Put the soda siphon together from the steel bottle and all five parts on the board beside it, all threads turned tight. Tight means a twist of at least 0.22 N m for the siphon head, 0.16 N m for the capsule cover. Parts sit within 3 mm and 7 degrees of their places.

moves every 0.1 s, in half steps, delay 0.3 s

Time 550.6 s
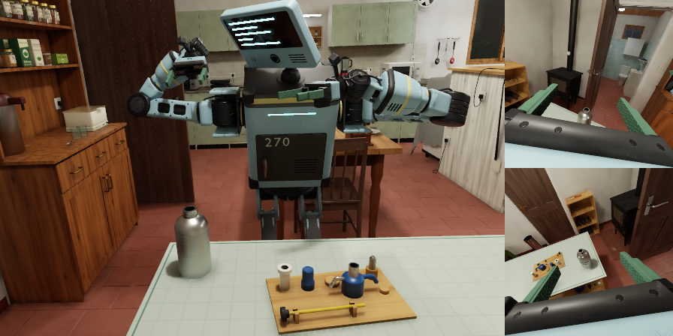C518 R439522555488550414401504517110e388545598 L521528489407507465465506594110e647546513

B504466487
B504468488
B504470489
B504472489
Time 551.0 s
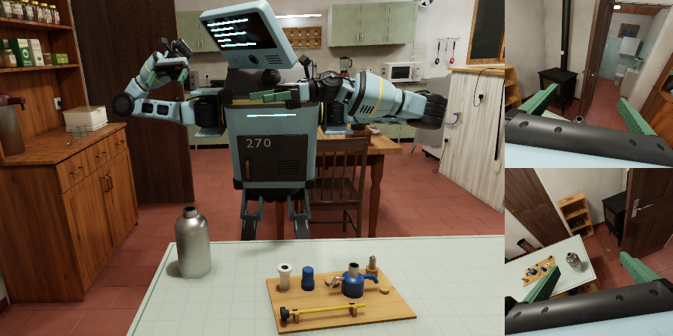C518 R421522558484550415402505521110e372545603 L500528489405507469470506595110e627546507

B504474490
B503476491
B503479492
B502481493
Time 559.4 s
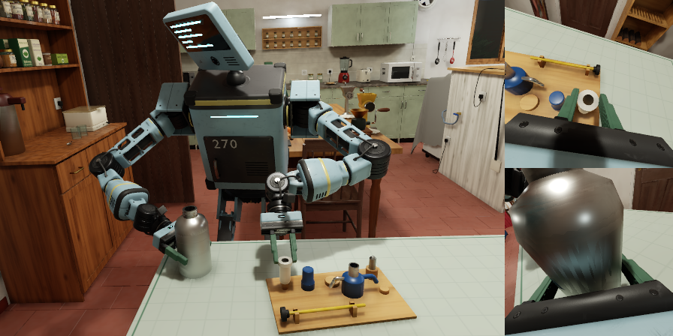C518 R460637471582530451449501414096e364596552 L518625442503564423400499494037e590578502

L434422471473522527500
L424416468470526532500
L419414474469532534500
L420412486473536531500
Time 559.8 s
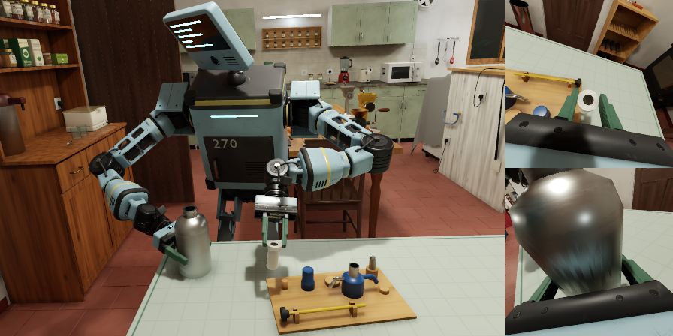C518 R460637471582530451449501414096e364596552 L510612438489554417401487505037e590575501

L420412502475540528500
L420414516476542526500
L424418526477544522500
L426422536478548516500
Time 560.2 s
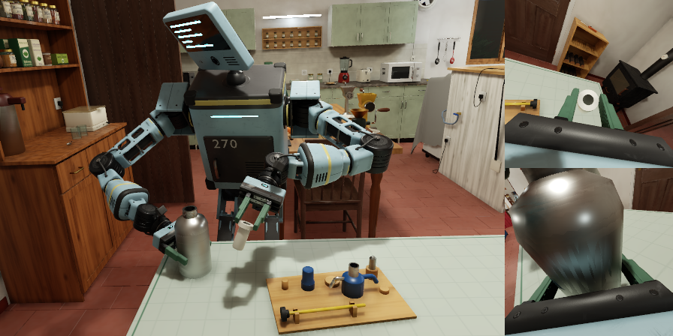C518 R460637471582530451449501414096e364596552 L492593434458531414411469532037e590575500

L431432548481550511500
L435442557484552505500
L443456568486552497500
L450470576488552489500
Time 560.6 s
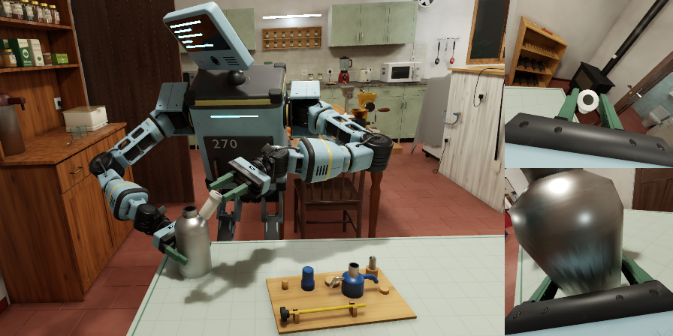C518 R460637471582530451449501414096e364596552 L476576440429510431432465565037e589573500

L463486578489552481500
L474500572489548474500
L490516564490542466500
L503528555491536460500
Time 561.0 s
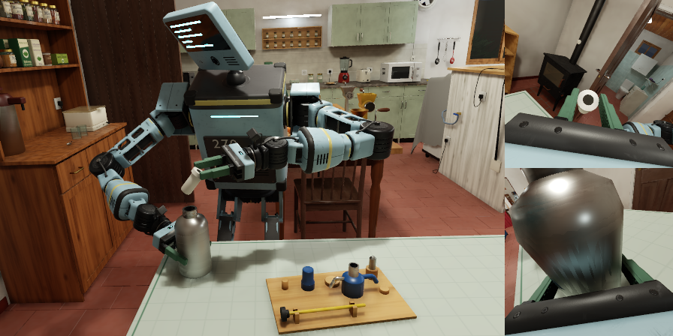C518 R460637471582530451449501414096e364596552 L463567457406509466465477591037e588558496

L519538541492528453500
L530544529491522451500
L537544516491516451500
L538540508491510455500
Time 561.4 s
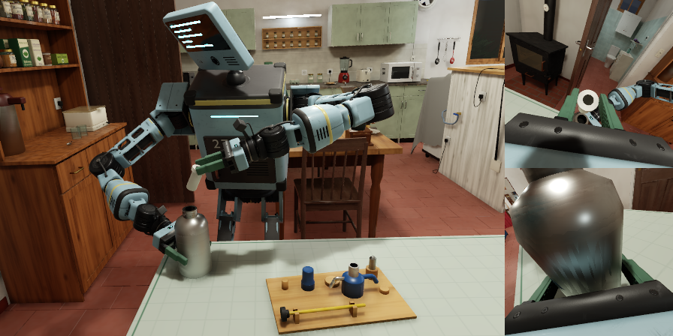C518 R460637471582530451449501414096e364596552 L463572469406534491487490599037e583529498

L529530504494506468500
L519518503497504480500
L509508500498502490500
hold
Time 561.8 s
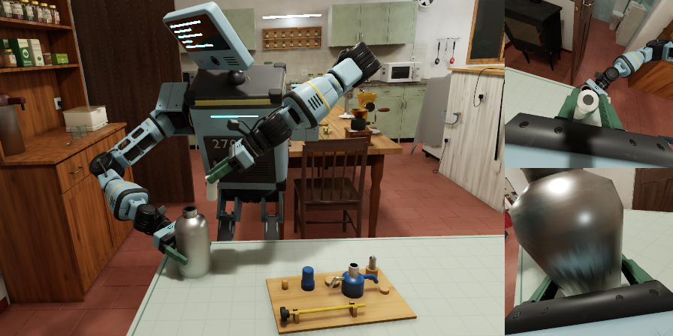C518 R460637471582530451449501414096e364596552 L470580472420560496494499600037e573508504

hold
L493500501
L482500500498500499500
L467500499
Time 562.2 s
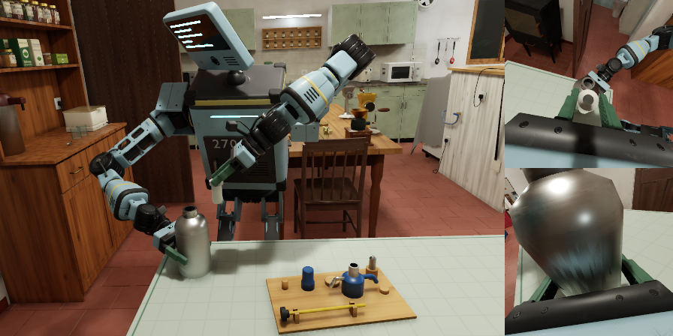C518 R460637471582530451449501414096e364596552 L471581472423564496495500600037e571505505

L456500498
L451500500
L449500499498500499500
L449500499
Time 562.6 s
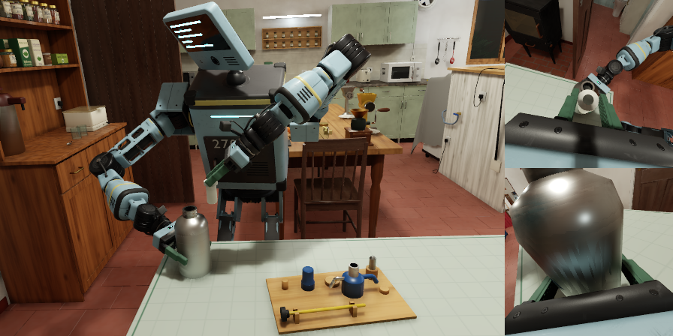C518 R460637471582530451449501414096e364596552 L465581472423564496495500600037e565505503

L453502499
L467508499
L479512501
L489516499
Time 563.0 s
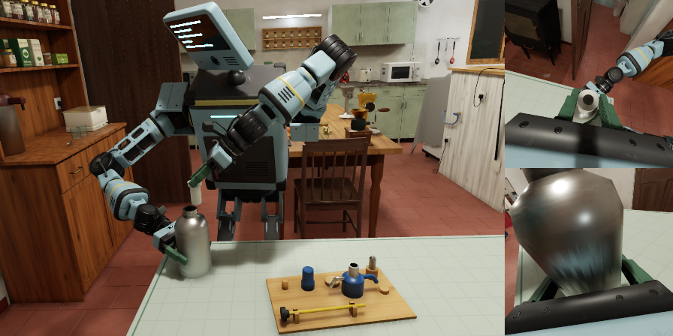C518 R460637471582530451449501414096e364596552 L454582471424565495495501600037e555505502

L498518499
L500516500
L502510501
hold
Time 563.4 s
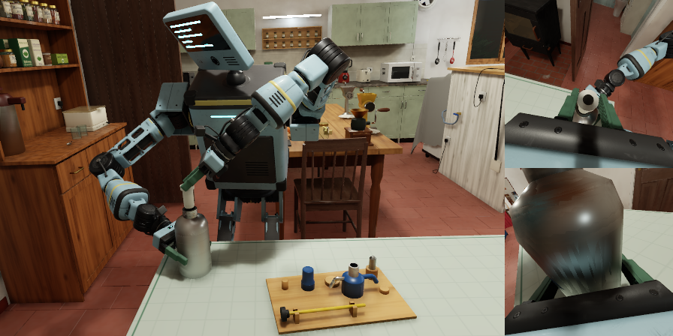C518 R460637471582530451449501414096e364596552 L451584471424564495495501600037e552507500

hold
hold
L500508500
L500520500
L500536500
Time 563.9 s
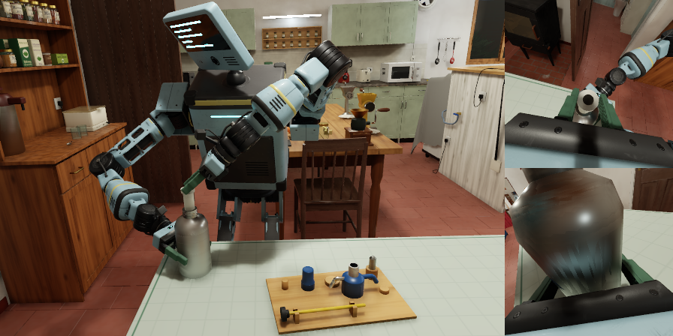C518 R460637471582530451449501414096e364596552 L451586471424564495495501600037e553509499

L500546500
L500544500
L500536500
L500524500
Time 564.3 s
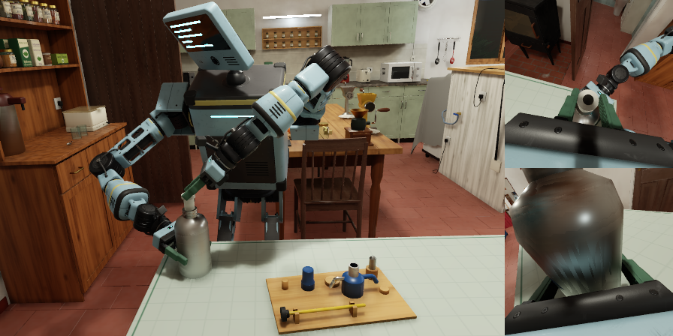C518 R460637471582530451449501414096e364596552 L451592471424564495495501600037e553512497

L500514500500500500525
hold
hold
hold
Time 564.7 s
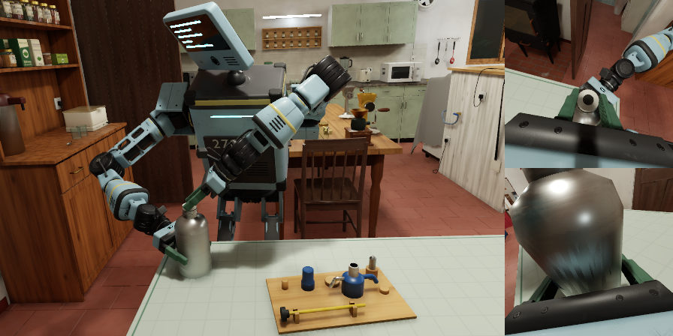C518 R460637471582530451449501414096e364596552 L451599471424564495495501600038e552519494

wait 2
L506494501
L513486500
L526474493499500497500
L539464484497498492482
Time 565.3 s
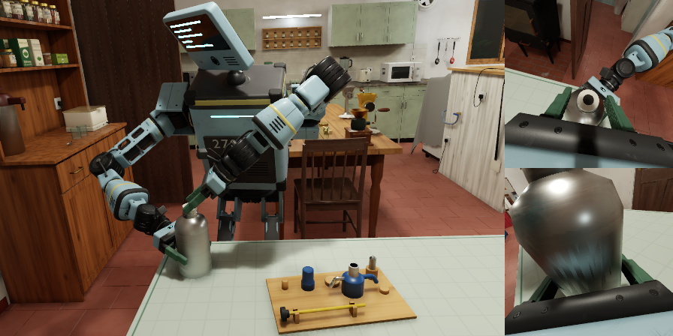C518 R460637471582530451449501414096e364596552 L451599471424564495495501600062e552519494

L556458465496496487500
L569460448494494481500
L579472428490494475500
L585488417490492470500e500470522
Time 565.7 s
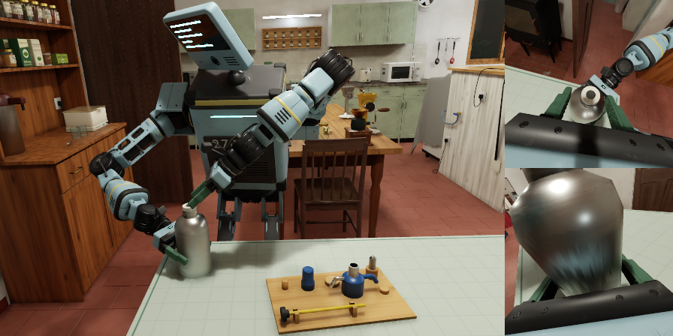C518 R460637471582530451449501414096e364596552 L457594470425566494494502600056e555513497

L586510414489492470500e513506497
L589532413489492468500e518528482
L585552417489492468500e513540475
L579566424489492468500e502548470
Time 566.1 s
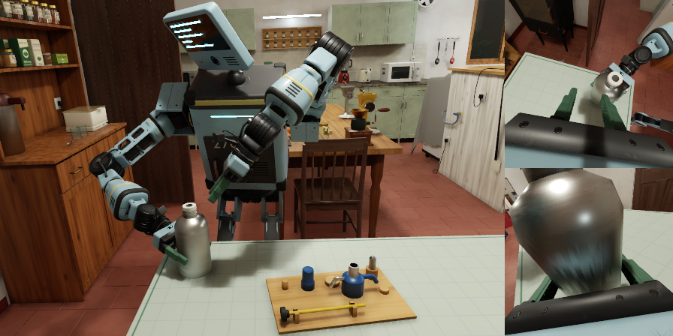C518 R460637471582530451449501414096e364596552 L475588453440579485490511599044e558503503

L571580431490492470500e498552470
L568586433490492470500e488558467
L565596439489492468500e480568465
L559598445489492468500e480570469
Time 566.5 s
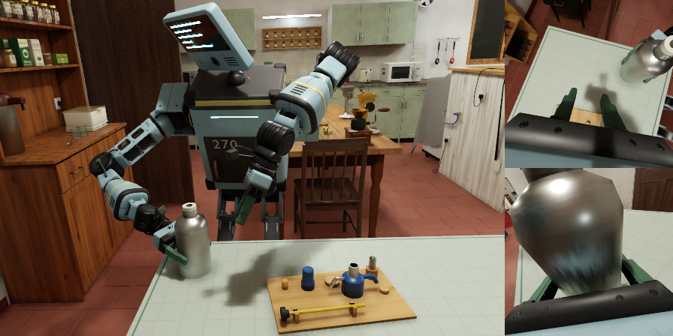C518 R460637471582530451449501414096e363596552 L491598438459588477489519597044e560511499

L550590454491494473500e474566476
L541576460492496476500e476560481
L528560476496496482500e488558483
L515536483496498489500e498542490
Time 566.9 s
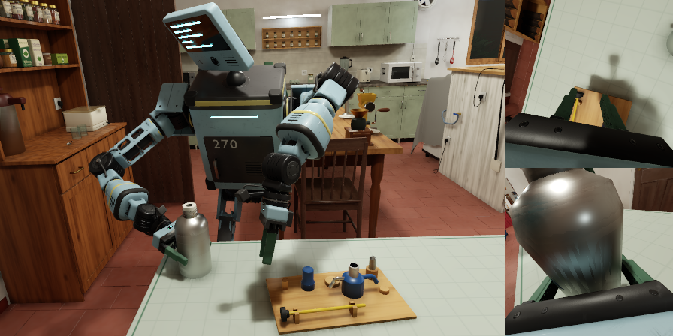C518 R460637471582530451449501414096e364596552 L507620423484593468488530595044e556528490

L508518493
hold
hold
hold
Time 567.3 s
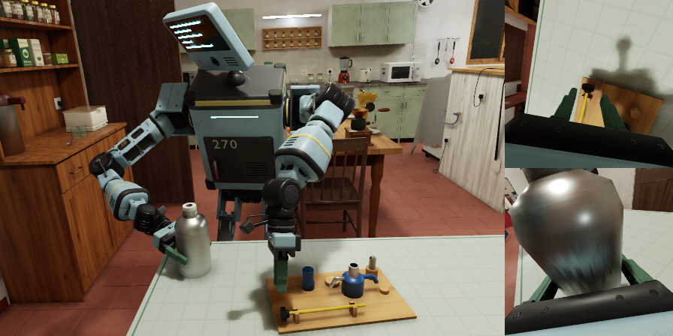C518 R460637471582530451449501414096e364596552 L513630418495594466490534594044e554536488

hold
L499508497500498500500
L499518493e502524496
L498532490e503540495
L498540486e501552494
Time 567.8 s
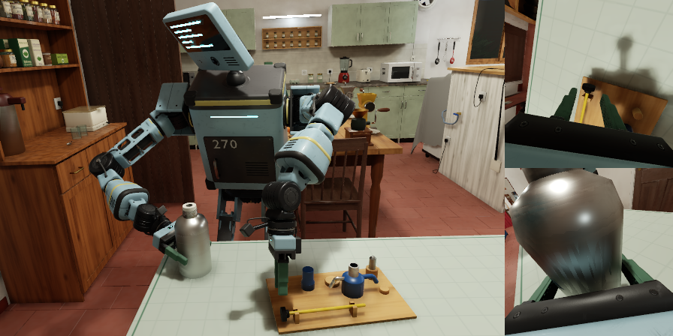C518 R460637471582530451449501414096e364596552 L513631418495594465490534593044e554537488

L498544486e498556495
L498542486e497556496
L497534487e496544500
L498526490e496534500
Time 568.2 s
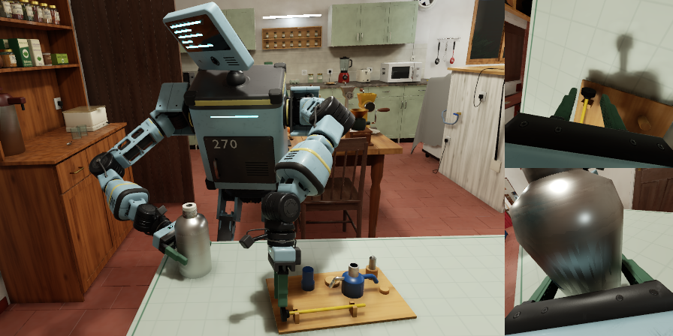C518 R460637471582530451449501414096e364596552 L513640415496594466489534594044e554548487

L499516493e497524501
L499510497e502516501
L499502497
hold
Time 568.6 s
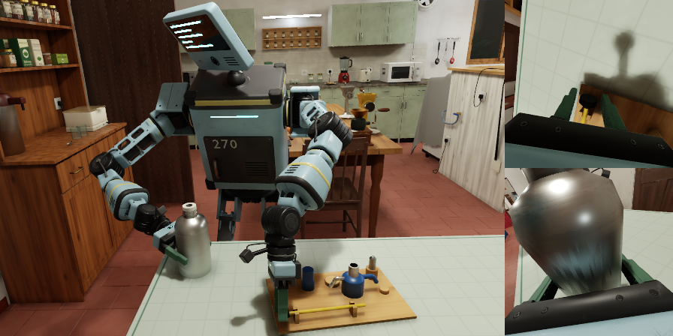C518 R460637471582530451449501414096e364596552 L512645413496594466489534593044e553555487

hold
L500500500500500500476
hold
hold
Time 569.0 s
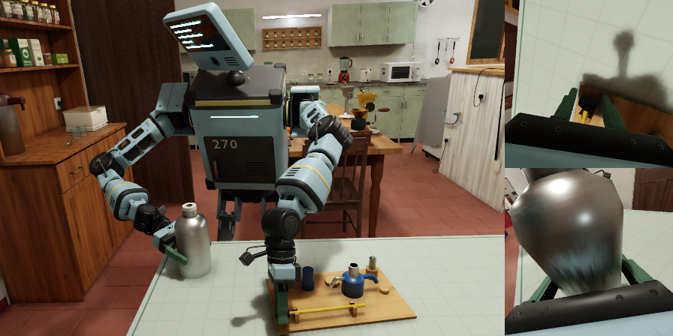C518 R460637471582530451449501414096e364596552 L512646412496594465489534593044e553557487

hold
hold
hold
L500494500
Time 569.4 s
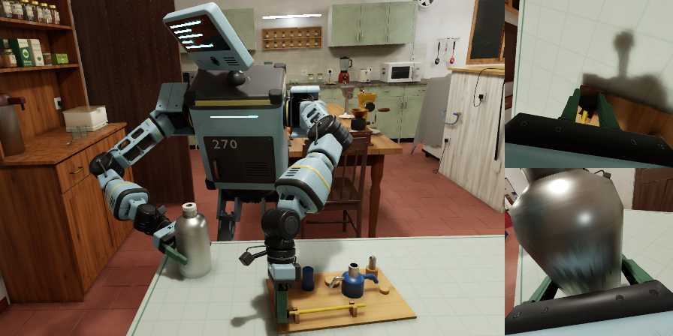C518 R460637471582530451449501414096e364596552 L512646412496594465489534593031e553557487

L500486500e511496501
L500472500e517492502
L500462500499500502500
L494446499497498505500
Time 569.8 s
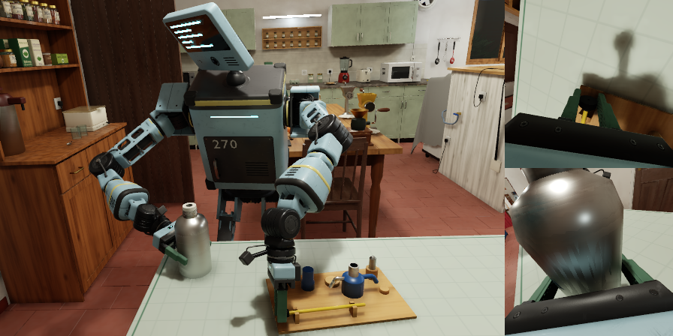C518 R460637471582530451449501414096e364596552 L512645412496594465489534593030e553557487

L483434503495498509500
L468416502491496518500
L457406501488494528500
L447398502487494534500
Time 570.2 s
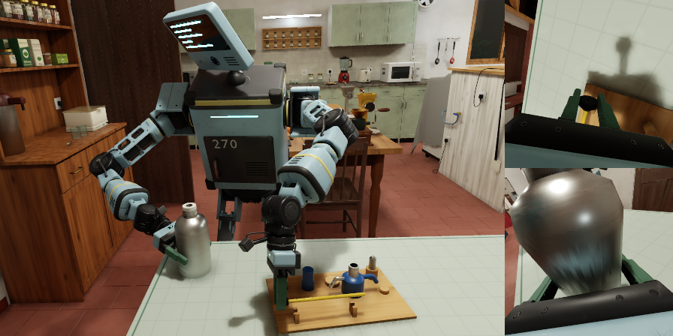C518 R460637471582530451449501414096e364596552 L511636412493593464487535593030e557553487

L442392504485496537500
L438390507486496540500
L438390511486496540500e524454514
L437390517489496539500e518456514
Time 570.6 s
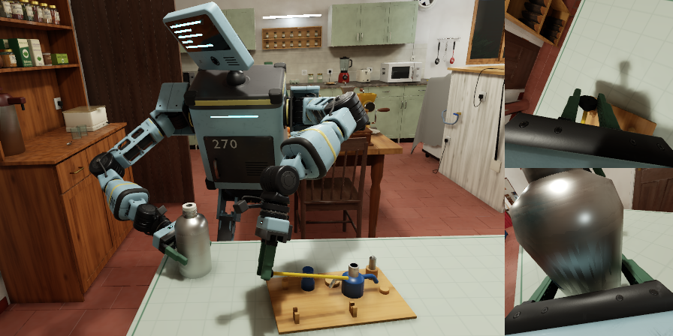C518 R460637471582530451449501414096e364596552 L500611413473584454474540588030e566540489

L435390521489496539500
L438396529491498540500
L437394535490500542500
L437398544490500542500
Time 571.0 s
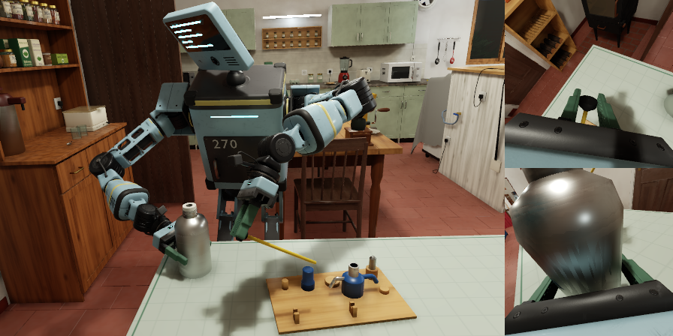C518 R460637471582530451449501414096e364596552 L486588416452569445459538583030e571531492

L438404551493500541500
L439412563494502542500
L440420573494504542500
L444430584493504544500
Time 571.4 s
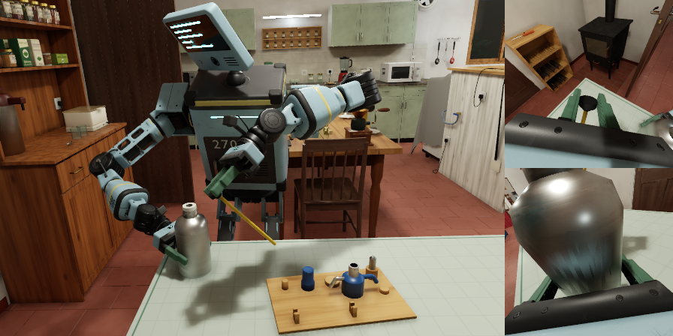C518 R460637471582530451449501414096e364596552 L474568424436550441450531581030e575528494

L448440593493504544500e506578488
L453454602494506542500e497586487
L458466604495508540500e486594488
L470482586497508532500e479602492
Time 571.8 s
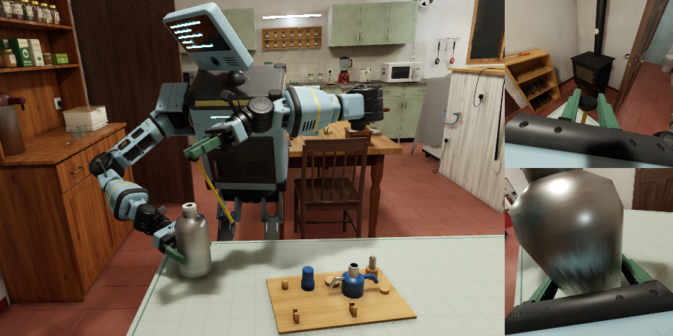C518 R460637471582530451449501414096e364596552 L460550444422522442444516581030e579541493

L479490563497506523500e469624500
L483496552497504519500e450652510
L487496543498504517500e439656523
L489498535500504513500e437634531
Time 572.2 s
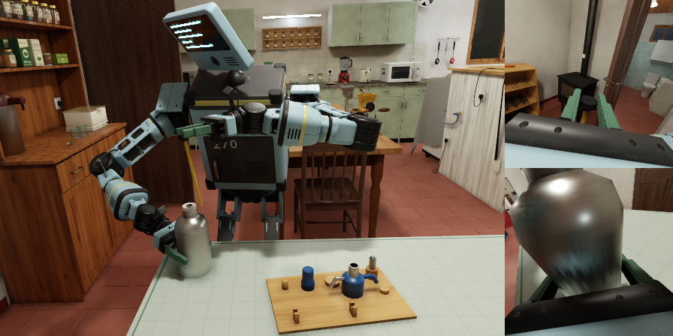C518 R460637471582530451449501414096e364596552 L454544463416501446446505584030e574563491

L493500523500502509500e452590529
L497502510e476542517
Le493512505
hold
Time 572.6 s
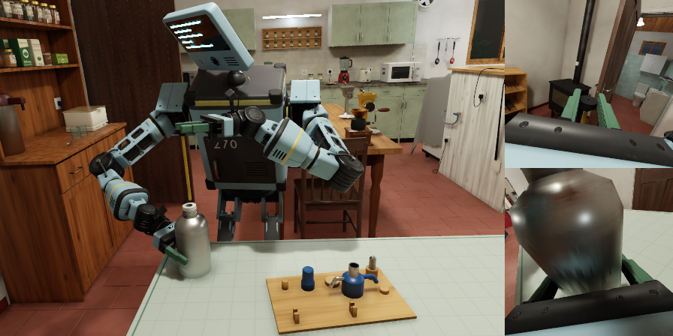C518 R460637471582530451449501414096e364596552 L452543470415492448448500585030e563590496

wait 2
L498504499
L498510499
L498516499e493522510
L498528499e485548526
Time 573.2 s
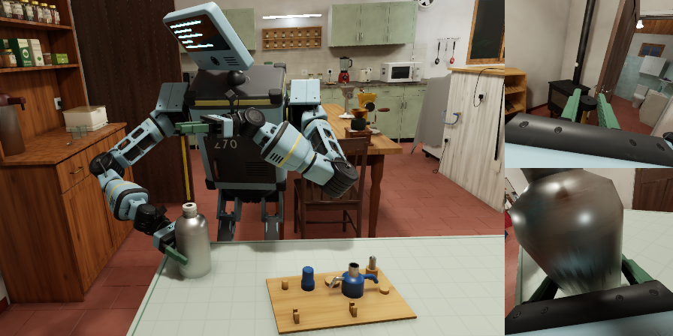C518 R460637471582530451449501414096e364596552 L452544470415492448448500585030e562591497

L500544500e478570543
L500560500e474588561
L500576500e475592575
L498582499e482582579
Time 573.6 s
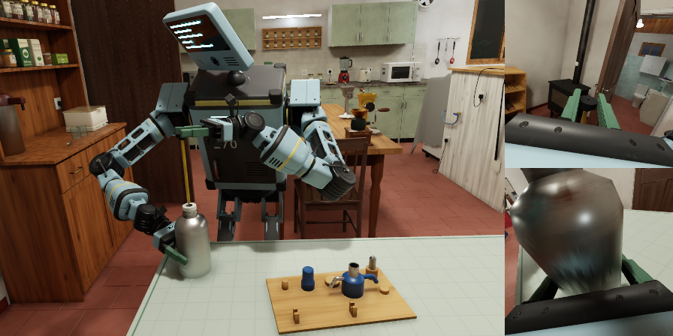C518 R460637471582530451449501414096e364596552 L451548470415492448448500585030e560597500

L500584500e493566575
L500586500e501554568
L500586500e502546566
L498584499e498540566
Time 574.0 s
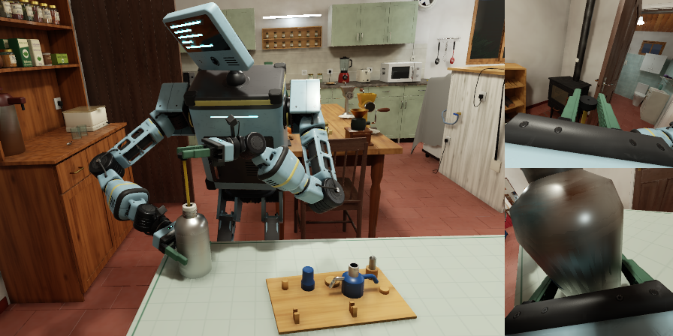C518 R460637471582530451449501414096e364596552 L451565470415492448448500585030e556618518

L498576499e495534563
L500558500e493524548
L500538500e493516532
L500518500
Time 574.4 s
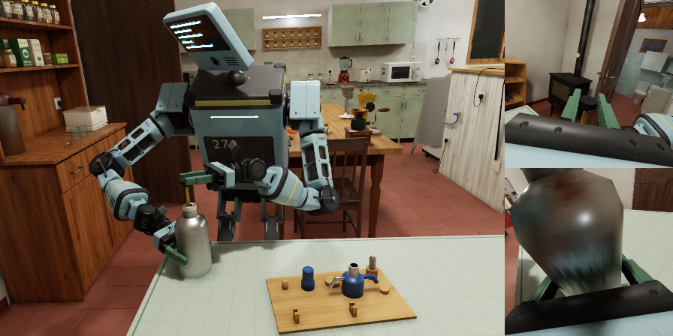C518 R460637471582530451449501414096e364596552 L451581470415492448448500585030e556625529

hold
hold
hold
hold
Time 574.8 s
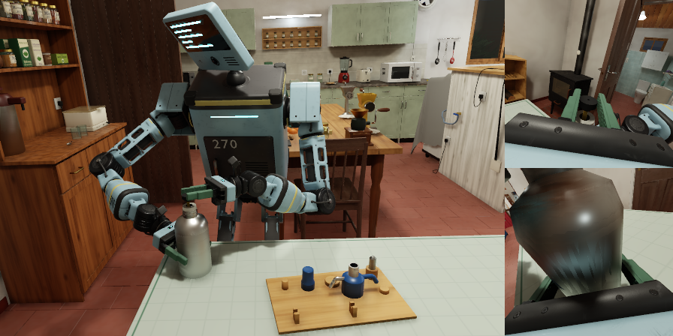C518 R460637471582530451449501414096e364596552 L451590470415492448448500585030e555629537

L501502503e493504510
L501504503e490508515
L501506503e491506513
L502508501e494504512
L500508500e495504511
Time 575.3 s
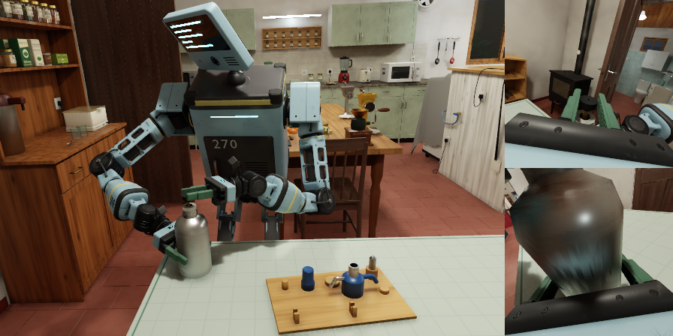C518 R460637471582530451449501414096e364596552 L451591470415492448448500585030e555630537

L500508500e495504511
L500510500e495504511
L500510500e495504511
L500510500e495504511
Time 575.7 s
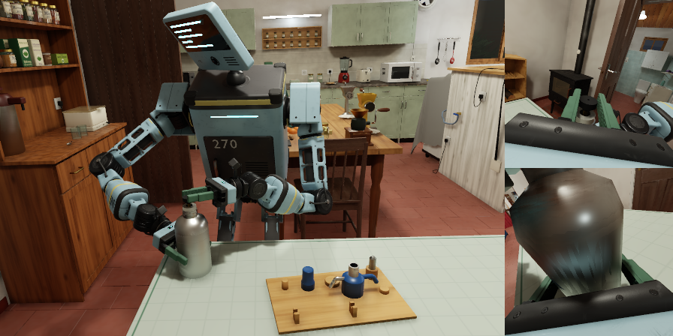C518 R460637471582530451449501414096e364596552 L451592470415492448448500585030e553631540

L500510500e495504511
L500510500e495504511
L500510500
L500508500
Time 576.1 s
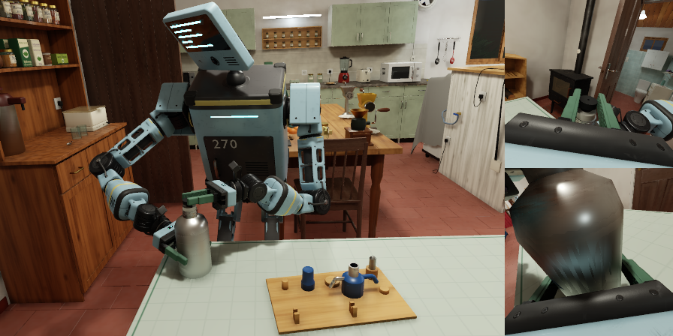C518 R460637471582530451449501414096e364596552 L451594470415492448448500585030e552632543

L500506500
L500500500500500500500
hold
hold
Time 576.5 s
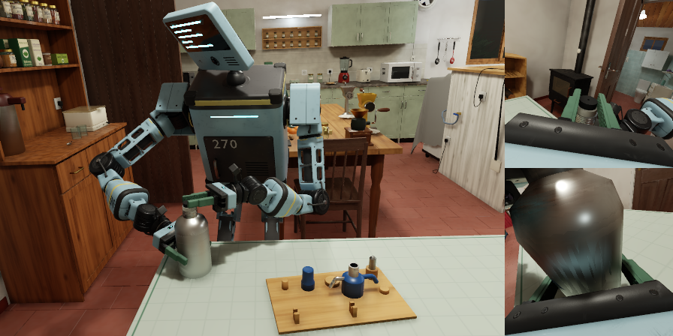C518 R460637471582530451449501414096e364596552 L451596470415492448448500585030e552632544

hold
hold
hold
L500500500500500500514
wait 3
L500500500501500498500
